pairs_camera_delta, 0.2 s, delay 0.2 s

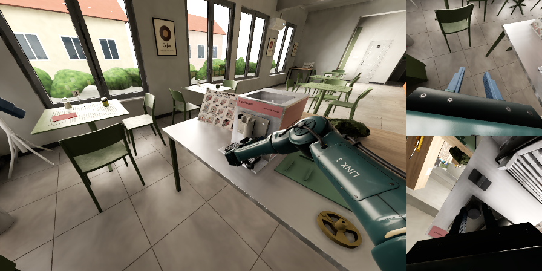R 287 23 701, 75 -33 57, -43 41 80, 34. L -471 -53 319, -13 35 93, 98 -10 18, 43. Base. Camera 527, 0 -86 -50

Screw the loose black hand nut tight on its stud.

R: position x=+0 y=+0 z=+0 rotation rx=-22.4 ry=+10.1 rz=-17.4 grip=-34 | L: position x=+0 y=+0 z=+0 | base forward=+0 left=+0 turn_left=+0.0
